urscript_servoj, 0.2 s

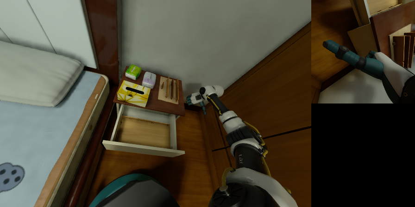R joints 28 67 70 68 -62 -100, 467 -722 188, 15 -68 -72, 32 72 -61, 48, tips 123 19 41, 23 80 105, 4 84 111, -13 79 106, -32 103 103. Torso joints 20. Base. Head -33 31. Camera 299 -54 766, 37 -47 -80, -48 -84 26
servoj([0.4920, 1.1633, 1.2170, 1.1901, -1.0793, -1.7372])
rq_move(126)
set_thumb([0.123, 0.019, 0.041])
set_index([0.023, 0.080, 0.105])
set_middle([0.004, 0.084, 0.111])
set_ring([-0.013, 0.079, 0.106])
set_little([-0.032, 0.103, 0.103])
set_torso([0.020])
set_base([0.000, 0.000, 0.0000])
set_head([-0.5831, 0.5459])

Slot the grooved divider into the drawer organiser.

servoj([0.4903, 1.1640, 1.2153, 1.1952, -1.0742, -1.7356])
rq_move(127)
set_index([0.023, 0.081, 0.105])
set_little([-0.032, 0.104, 0.103])
